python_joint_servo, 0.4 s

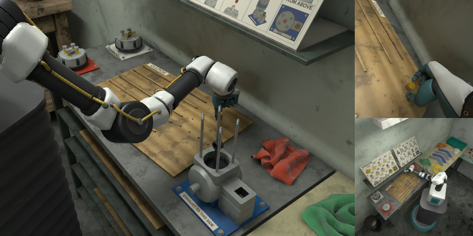R joints 22 32 72 43 -62 -22, 532 -452 40, 0 0 -100, 98 18 0, 20, tips 15 23 124, 15 71 125, 6 43 74, -10 40 66, -22 39 60. Torso joints 449. Base. Camera -384 -764 759, 70 36 -61, 45 -89 0
arm.servo_j([0.381, 0.564, 1.261, 0.756, -1.079, -0.391])
arm.gripper.move(0.020)
arm.move_thumb(0.015, 0.023, 0.124)
arm.move_index(0.015, 0.071, 0.125)
arm.move_middle(0.006, 0.043, 0.074)
arm.move_ring(-0.010, 0.040, 0.066)
arm.move_little(-0.022, 0.039, 0.060)
torso.move(0.449)
base.move(0.000, 0.000, 0.000)

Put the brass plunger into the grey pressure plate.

arm.servo_j([0.382, 0.563, 1.260, 0.755, -1.078, -0.392])
arm.gripper.move(0.003)
arm.move_thumb(0.015, 0.034, 0.124)
arm.move_index(0.015, 0.061, 0.125)
